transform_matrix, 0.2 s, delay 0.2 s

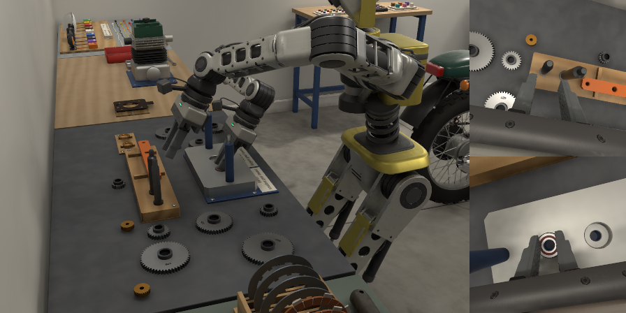R 428 32 51, 52 2 -85, 2 -100 -1, 22. L 577 155 163, 50 1 -86, 2 -100 0, 32. Base. Camera 710 1248 648, -23 -88 -42, -97 26 -1
right matrix: 0.854 0.021 0.519 0.428 0.015 -1.000 0.015 0.032 0.519 -0.005 -0.855 0.051; gripper: 0.022
left matrix: 0.864 0.018 0.504 0.577 0.015 -1.000 0.009 0.155 0.504 0.000 -0.864 0.163; gripper: 0.032
base: 0.000 0.000 0.000

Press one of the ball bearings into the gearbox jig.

right matrix: 0.866 0.023 0.500 0.439 0.016 -1.000 0.019 0.015 0.500 -0.008 -0.866 0.090
left matrix: 0.865 0.018 0.502 0.579 0.015 -1.000 0.009 0.156 0.502 0.000 -0.865 0.162
